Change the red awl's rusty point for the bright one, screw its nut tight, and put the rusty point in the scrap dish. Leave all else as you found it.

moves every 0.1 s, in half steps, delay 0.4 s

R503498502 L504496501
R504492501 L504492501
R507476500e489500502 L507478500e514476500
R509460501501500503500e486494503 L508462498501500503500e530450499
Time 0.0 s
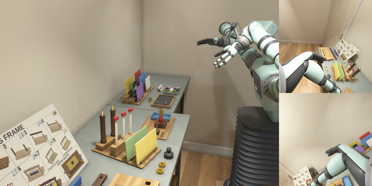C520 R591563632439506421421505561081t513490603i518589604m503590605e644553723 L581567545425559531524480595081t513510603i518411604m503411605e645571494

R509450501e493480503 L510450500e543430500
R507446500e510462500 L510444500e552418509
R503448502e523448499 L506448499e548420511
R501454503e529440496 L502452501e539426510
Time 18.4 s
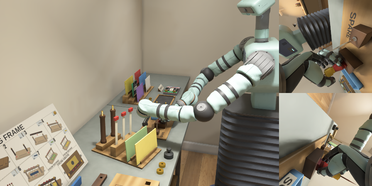C520 R530663598412546509489499401019t511520606i516551606m503552607e607620677 L528652597499544590400500499038t513486604i518435605m504435605e567619525

Lt500495500i500506500m500506500
Lt500483500i501509501m499509502
Li501509501m499510501
Lt500487500i500509500m500511500
Lt501486499i499511499m501513498
Lt501479496i499511499m501513497
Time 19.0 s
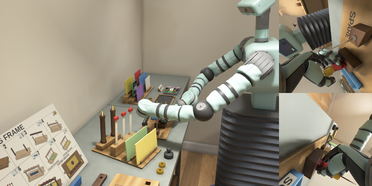C520 R530663598412546509489499401019t511520606i516551606m503552607e607620677 L528653598499544590400500499036t513485604i518437605m504436605e567618526

Lt502474493i499512498m501514495
Lt501471491i499514497
Lt500472491i499514496
Lt499473491
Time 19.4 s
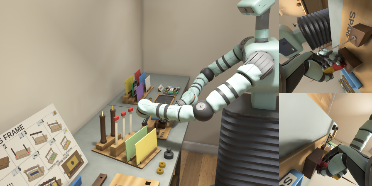C520 R530663598412546509489499401019t511520606i516551606m503552607e607620677 L528652597499544590400500499018t512476606i518445607m503446607e567618525

Lt499475492
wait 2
L505498503501490498500
L507498505501476498500
L507498505500472500500
L505498503500472500500
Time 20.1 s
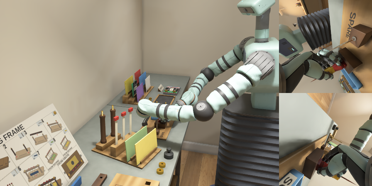C520 R530663598412546509489499401019t511520606i516551605m503552607e607620677 L528652597499544590400500499016t512475607i518446608m503446608e567618525

L504498505500470500500
L505498506500470500500
L504498505502470501500e535520473
L504498505501470503500
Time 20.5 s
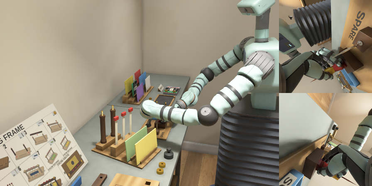C520 R530663598412546509489499401019t511520606i516551605m503552607e607620677 L528652597487544589401501485016t511476607i518447607m504447608e572622520

L504498505499470502500
L503498507500470500500
L503498507500470500500
L504498505502470501500
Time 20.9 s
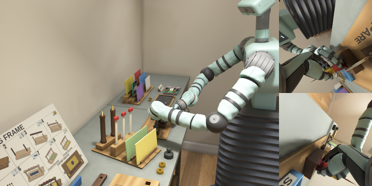C520 R530663598412546509489499401019t511520606i516551605m503552607e607620677 L529653597468544584407501464016t510476607i518447607m504447607e580627514

L501498506502470501500
L501498506500472500500
L502498504500484500500
hold
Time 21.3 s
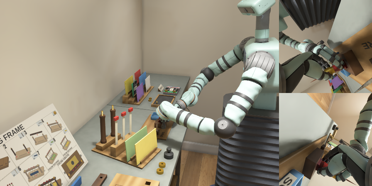C520 R530663598412546509489499401019t511520606i516551605m503552607e607620677 L529652598450545574417500444016t510476607i518447607m504447607e588631510

hold
Lt502494498i499510497m500510496
Lt501498499i500503499m500503499
Lt499500500i500499500m500499500
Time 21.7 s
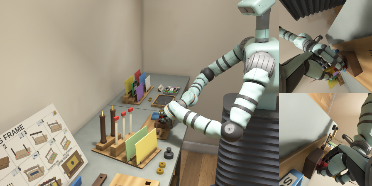C520 R530663598412546509489499401019t511520606i516551605m503552607e607620677 L529652598437544564429501429016t511476607i518447607m504447607e594634508

Lt499499500i500498500m500498500
Lt499500500i500498500m500497500
Lt500501500i500498500m500498500
Lt500505499i500496499m500495499
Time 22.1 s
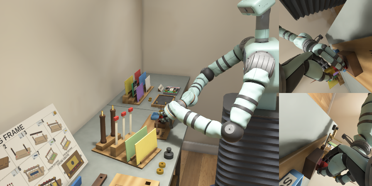C520 R530663598412546509489499401019t510520606i516551605m503552607e607620677 L529652598437544564429501429019t512478607i518447607m503447607e594634508

Lt501506498i499493498m500493498
Lt501508498i499488497m500489498
Li499488497m500492499
Lt501503499i499491498m500497500
Lt501500500i500495499m500502500
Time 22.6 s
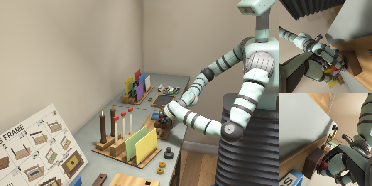C520 R530663598412546509489499401019t510520606i516551605m503552607e607620677 L529652598437544564429501429026t511481606i518443607m503442607e594634508

Lt501499500i500498500
L502498501494502501500i500500501
L502496501490508500500i501502501
L499494502482518498500
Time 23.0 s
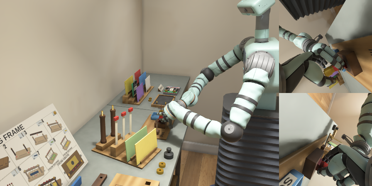C520 R530663598412546509489499401019t510520606i516551605m503552607e607620677 L529652598437544564429501430042t512487605i517431604m503434605e594634509

L497494501473526496500i501503501
L497494501467532495500i500503501
L497492501463534494500i500503501
L496492502463536494500
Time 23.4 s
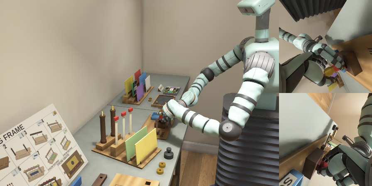C520 R530663598412546509489499401019t510520606i516551605m503552607e607620677 L529652598440548564426497433040t513486605i517431604m503436605e592633508

L496492502461538493500i500502500
L498490503461536493500
L497492505460536495500
L497492505460536495500
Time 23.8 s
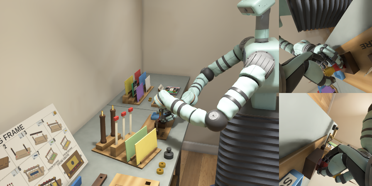C520 R530663598412546509489499401019t510520606i516551605m503552607e607620677 L529652598458566562412486455038t513486605i518435605m503436605e577622509

L498492506463536494500
L498494506463538494500
L499494504460538495500
L499494504460536495500
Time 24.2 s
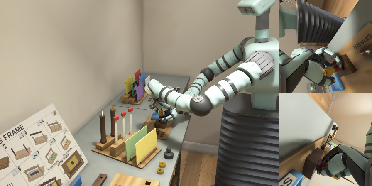C520 R530663598412546509489499401019t510520606i516551605m503552607e607620677 L528652598478584549403481487037t513486605i518436605m503436605e563610519

L498494506462536496500
L498494506465534495500
L499496504471528497500
L501496503479520498500
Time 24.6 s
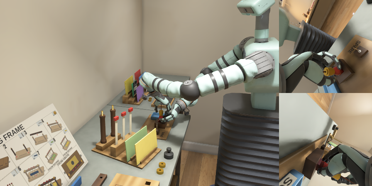C520 R530663598412546509489499401019t510520606i516551605m503552607e607620677 L528651598493596527403487520037t513486605i518436605m503436605e554599536

L502496501487512498500
L503496499493506500500
L503498499
hold
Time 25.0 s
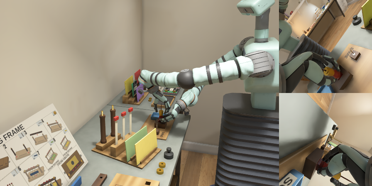C520 R530663598412546509489499401019t510520606i516551605m503552607e607620677 L528651599500600504410498544037t513486605i518436605m503436605e553592555

hold
hold
hold
hold
L501498498
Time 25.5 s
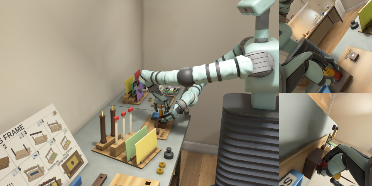C520 R530663598412546509489499401019t510520606i516551605m503552607e607620677 L528651599500600499412500548037t513486605i518436605m503436605e554590560

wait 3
Lt500489500i500510500m500511500
hold
Li500511500m500511500
hold
L503498499t500494499m500504499
Lt500491498i500505499m500506498
Lt500489497i499506498m501507497
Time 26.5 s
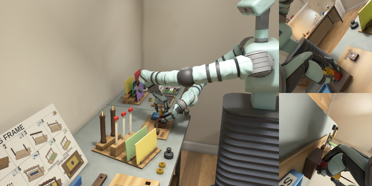C520 R530663598412546509489499401019t510520606i516551605m503552607e607620677 L528651598500600499412500548023t513479605i518443606m503444606e554590559

Lt500487495i499508497m501508496
Lt500485495i499509497m501509496
Lt500483494i500509496
hold
hold
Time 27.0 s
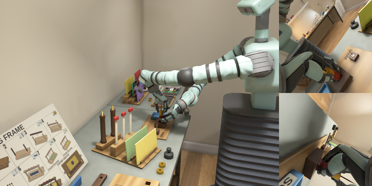C520 R530663598412546509489499401019t510520606i516551605m503552607e607620677 L528651598500600499412500548017t513477605i518448606m503448606e554590559

L502496501500472500500
L503496499500442500500
L503496499500420500500
L502496501500406500500
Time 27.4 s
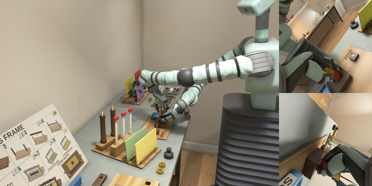C520 R530663598412546509489499401019t510520606i516551605m503552607e607620677 L528651598500600499412500548016t513477604i518449605m504448605e554591559

L502496501500400500500
L502496501502398501500
L502496501502398501500
L500496500503398499500e515506404
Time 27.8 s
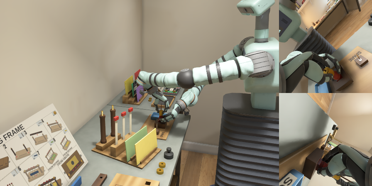C520 R530663598412546509489499401019t510520606i516551605m503552607e607620677 L528651598500600499401500511016t512476604i518449605m504448605e553591553

L500496500503398499500
L500498500500398500500
L499498502500398500500
L499498502500398500500
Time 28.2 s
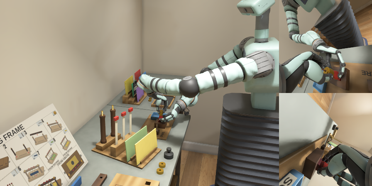C520 R530663598412546509489499401019t510520606i516551605m503552607e607620677 L528651599500600499421499439016t512476604i518449605m504448605e553595532

L500498500500398500500
L502498501500400500500
L502498501501400503500
L500498500501398503500
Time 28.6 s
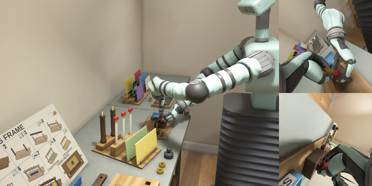C520 R530663598412546509489499401019t510520606i516551605m503552608e607620676 L528651599501600499487499401016t512476604i518449605m504448605e557593514

L499498502499398502500
L497498501499396502500
L498498499499396502500
L500498500496400502500
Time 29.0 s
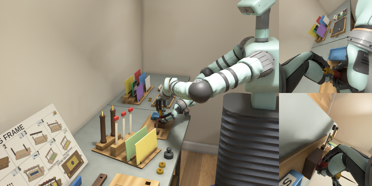C520 R530663598412546509489499401019t510520606i516551605m503552608e607620676 L528651599501600500560499420015t512476604i518449604m504448605e558592510

L500498500496408502500
L501498498499422502500e495518567
L501496498499456502500
L502496501497486501500
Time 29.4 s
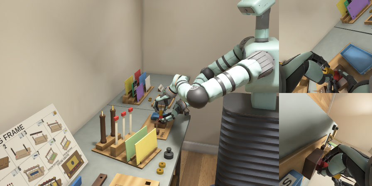C520 R530663598412546509489499401019t510520606i516551605m503553608e607620676 L528651599501600502599499486015t512476604i518449604m504448605e558601520

hold
hold
L501496498500506500500t501499501i499500501m499501500
L501494498500514500500t500499500i500500501m500501500
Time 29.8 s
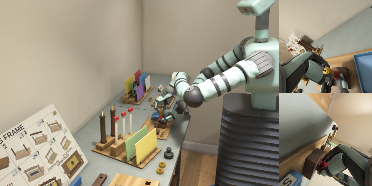C520 R530663598412546509489499401019t510520606i516552605m503553608e607620677 L527651599500600501592500539015t512476604i518449604m504448605e557605533

L503494499500534500500t500500499i500500499m500499500
L503496499500558500500t499500499i500500499
L501496498500580500500t499501499i500499499m500498499
L501496498503596499500t499502500i500499500m500497500
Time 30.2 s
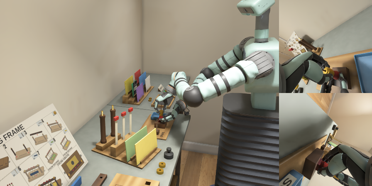C520 R530663598412546509489499401019t510520606i516552605m503553608e607620677 L527651599500600500592500538017t512477604i518448605m504447606e557605534

L503498499503604499500t500505500i500495500m500493500e507460425
L502496501502606501500t500506500i500492500m500492500
L502496501500606500500t501503500i499492500
L502496501501606498500i499496500
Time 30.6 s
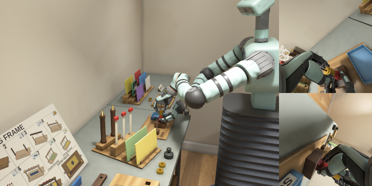C520 R530663598412546509489499401019t510520606i516552605m503552608e607620677 L527650599500600499600500499020t512479604i518446605m504446606e558603524

L499496502503604499500
L497494501503600499500
L497494501503600499500
L498494503503602499500
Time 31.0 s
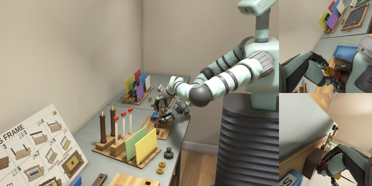C520 R530663598412546509489499401019t510520606i516551605m503552608e607620677 L528651599500600499569499428033t512484604i518439605m504438605e559594511

L499496504501604498500
L502496504501606498500
L502496504500606500500
L503496502500604500500
